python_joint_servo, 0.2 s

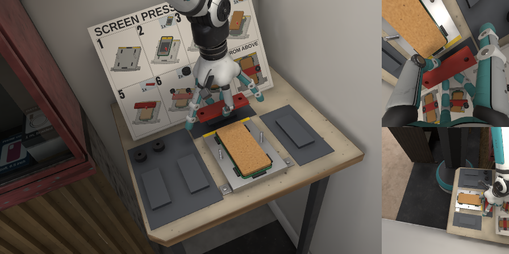R joints -30 63 74 0 42 -60, 612 325 67, 0 0 -100, 0 100 0, 40, tips 0 -29 146, 97 -31 142, 16 23 146, -16 23 146, -93 -30 144. Torso joints 858. Camera 423 -204 575, 13 69 -71, 92 -35 -17
arm.servo_j([-0.530, 1.101, 1.292, 0.000, 0.741, -1.042])
arm.gripper.move(0.040)
arm.move_thumb(0.000, -0.029, 0.146)
arm.move_index(0.097, -0.031, 0.142)
arm.move_middle(0.016, 0.023, 0.146)
arm.move_ring(-0.016, 0.023, 0.146)
arm.move_little(-0.093, -0.030, 0.144)
torso.move(0.858)

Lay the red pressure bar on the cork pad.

arm.servo_j([-0.482, 1.029, 1.393, 0.001, 0.717, -1.090])
arm.gripper.move(0.026)
arm.move_thumb(0.000, -0.021, 0.143)
arm.move_index(0.096, -0.031, 0.143)
arm.move_middle(0.013, 0.017, 0.144)
arm.move_ring(-0.013, 0.017, 0.144)
arm.move_little(-0.090, -0.030, 0.145)
